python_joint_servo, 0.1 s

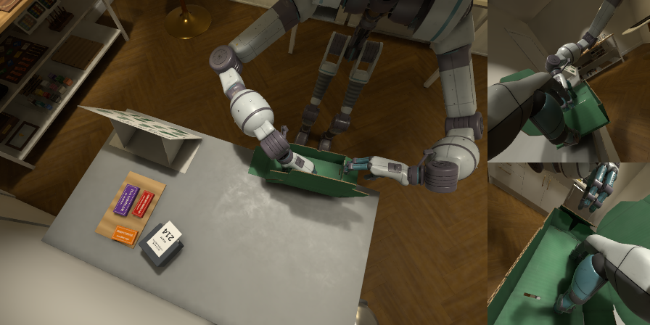R joints 81 43 -66 100 89 -63 -40, 674 -72 872, 1 2 -100, 7 100 2, 107, tips 22 -5 154, 29 124 155, 6 122 155. L joints 52 40 -19 109 97 -77 -48, 629 137 976, 4 -41 -91, -9 91 -41, 76, tips 21 -10 153, 30 -107 155, 6 -106 154. Torso joints 466. Base. Camera 1076 -120 1893, -34 -18 -93, -36 93 -5
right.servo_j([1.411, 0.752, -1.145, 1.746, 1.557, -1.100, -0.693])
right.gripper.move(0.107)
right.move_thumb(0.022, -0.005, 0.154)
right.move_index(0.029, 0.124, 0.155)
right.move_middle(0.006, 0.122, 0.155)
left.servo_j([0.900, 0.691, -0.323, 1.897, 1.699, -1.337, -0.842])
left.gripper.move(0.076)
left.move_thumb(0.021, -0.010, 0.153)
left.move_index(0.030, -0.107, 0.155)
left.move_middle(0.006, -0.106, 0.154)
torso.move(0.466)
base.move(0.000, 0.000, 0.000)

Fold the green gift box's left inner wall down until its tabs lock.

right.servo_j([1.399, 0.750, -1.147, 1.733, 1.564, -1.092, -0.714])
right.gripper.move(0.092)
right.move_thumb(0.021, -0.001, 0.154)
right.move_index(0.029, 0.124, 0.154)
right.move_middle(0.006, 0.120, 0.155)
left.servo_j([0.857, 0.673, -0.269, 1.864, 1.773, -1.319, -0.914])
left.move_index(0.030, -0.106, 0.155)
left.move_middle(0.006, -0.107, 0.154)
